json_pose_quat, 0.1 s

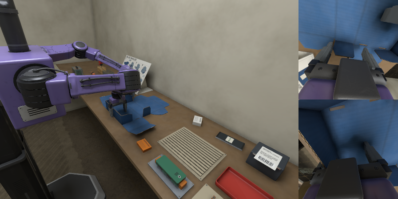R 450 -8 13, 3 0 -100, 100 -3 3, 94. L 588 92 52, 1 0 -100, -100 3 0, 94. Base. Camera 50 -768 563, 59 66 -46, 76 -65 5
{"right": {"position": [0.450, -0.008, 0.013], "rotation": [0.009, 0.718, 0.696, 0.009], "gripper": 0.094}, "left": {"position": [0.588, 0.092, 0.052], "rotation": [0.002, -0.697, 0.717, -0.001], "gripper": 0.094}, "base": [0.000, 0.000, 0.000]}

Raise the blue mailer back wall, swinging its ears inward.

{"right": {"position": [0.453, -0.009, 0.003], "rotation": [0.001, 0.717, 0.697, 0.000]}, "left": {"position": [0.594, 0.093, 0.048], "rotation": [0.001, -0.697, 0.717, 0.000]}}
